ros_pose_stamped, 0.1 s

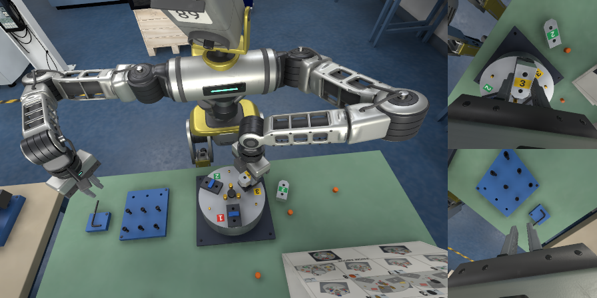R 289 -401 182, 0 0 -100, 86 -52 0, 20. L 275 50 142, 0 0 -100, 87 49 0, 35. Base. Camera 610 -21 757, -59 0 -81, 9 99 -6
right_pose: {position: {x: 0.2892, y: -0.4007, z: 0.1817}, orientation: {x: -0.871, y: -0.492, z: 0.002, w: 0.001}}
right_gripper: {position: 0.0197}
left_pose: {position: {x: 0.2754, y: 0.0504, z: 0.1423}, orientation: {x: -0.506, y: -0.862, z: -0.001, w: 0.001}}
left_gripper: {position: 0.0348}
base: {forward: 0.0000, left: 0.0000, turn_left: 0.000}

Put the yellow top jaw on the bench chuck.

right_pose: {position: {x: 0.2891, y: -0.4008, z: 0.1814}, orientation: {x: -0.871, y: -0.492, z: 0.002, w: 0.001}}
left_pose: {position: {x: 0.2746, y: 0.0502, z: 0.1403}, orientation: {x: -0.502, y: -0.865, z: 0.002, w: 0.004}}
left_gripper: {position: 0.0247}
base: {forward: -0.0002, left: 0.0000, turn_left: 0.000}
